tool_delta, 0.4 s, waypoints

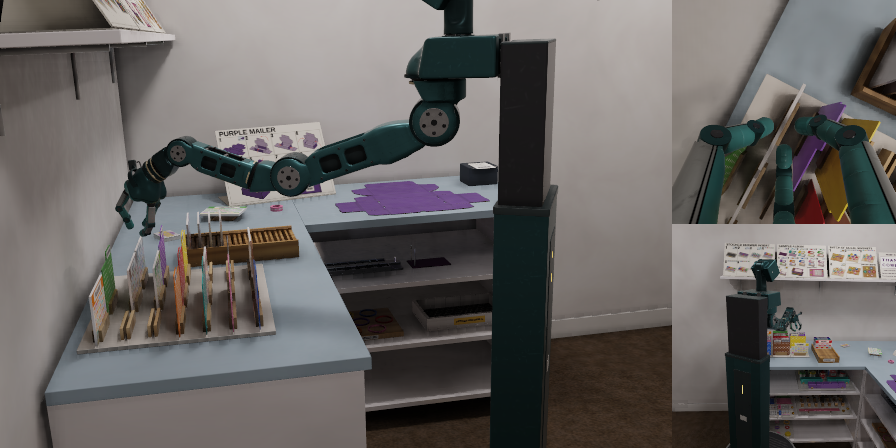R -503 441 1711, -31 90 30, 95 27 15, 28, tips 0 -22 153, 19 11 152, -20 11 152. Base. Camera 603, -1 26 97, 100 4 0

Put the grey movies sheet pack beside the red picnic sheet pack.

R484511544500500500487t500508500i494497500m506497500 B500500500
